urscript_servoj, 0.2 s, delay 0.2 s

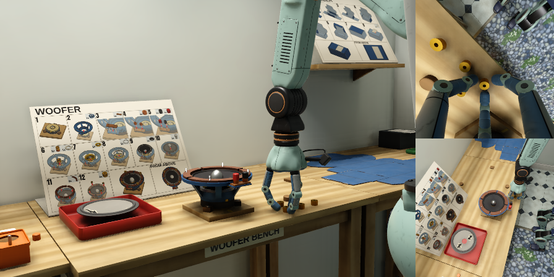R joints -4 34 128 -3 10 -96, 355 24 16, 0 0 -100, -21 98 0, 27, tips 0 -21 147, 19 11 147, -18 11 147. Torso joints 280. Base. Camera -349 746 321, 81 -57 -14, -58 -82 -3
servoj([-0.0634, 0.5962, 2.2255, -0.0494, 0.1828, -1.6713])
rq_move(207)
set_thumb([0.000, -0.021, 0.147])
set_index([0.019, 0.011, 0.147])
set_middle([-0.018, 0.011, 0.147])
set_torso([0.280])
set_base([0.000, 0.000, 0.0000])

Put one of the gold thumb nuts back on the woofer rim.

rq_move(255)
set_thumb([0.000, -0.011, 0.147])
set_index([0.011, 0.006, 0.147])
set_middle([-0.012, 0.006, 0.147])
